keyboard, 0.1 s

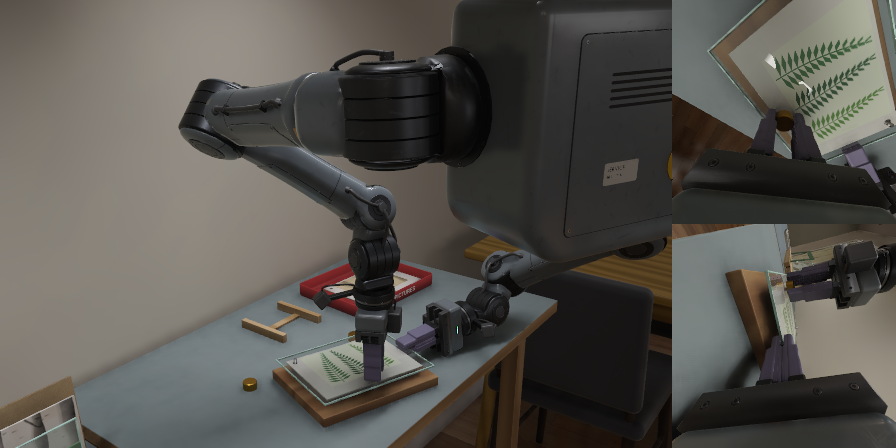R 121 641 1183, -84 13 -52, -11 -99 -7, 4. L 56 623 1070, 0 100 -1, 20 0 98, 25. Base. Camera 682, 0 32 95, 100 1 0

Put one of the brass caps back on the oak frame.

L> w1 e11 x10
